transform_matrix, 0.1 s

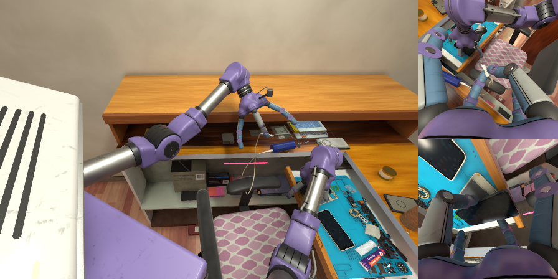R 706 -446 56, 19 -16 -97, 73 69 3, 67, tips 0 -43 177, 116 0 176, 2 44 178, -115 0 177. L 666 -170 326, -31 -68 -66, -83 -14 54, 1, tips 0 9 177, 115 0 177, 0 -11 178, -116 0 177. Camera 53 -191 852, 64 29 -71, 44 -90 2
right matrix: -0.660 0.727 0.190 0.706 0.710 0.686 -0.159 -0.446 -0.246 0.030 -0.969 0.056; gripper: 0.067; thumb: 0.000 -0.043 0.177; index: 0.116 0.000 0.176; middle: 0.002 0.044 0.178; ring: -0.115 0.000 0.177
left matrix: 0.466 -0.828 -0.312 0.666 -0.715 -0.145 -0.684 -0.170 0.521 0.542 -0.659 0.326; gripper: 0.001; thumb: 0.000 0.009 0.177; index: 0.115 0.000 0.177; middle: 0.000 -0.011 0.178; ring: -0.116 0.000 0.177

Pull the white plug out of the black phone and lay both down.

right matrix: -0.663 0.727 0.179 0.704 0.700 0.687 -0.194 -0.453 -0.264 -0.004 -0.965 0.031; gripper: 0.052; thumb: 0.000 -0.009 0.161; middle: -0.001 -0.005 0.149; ring: -0.116 0.000 0.177
left matrix: 0.344 -0.881 -0.324 0.664 -0.734 -0.038 -0.678 -0.172 0.586 0.471 -0.660 0.320; gripper: 0.000; thumb: 0.000 -0.021 0.153; middle: 0.000 0.035 0.135
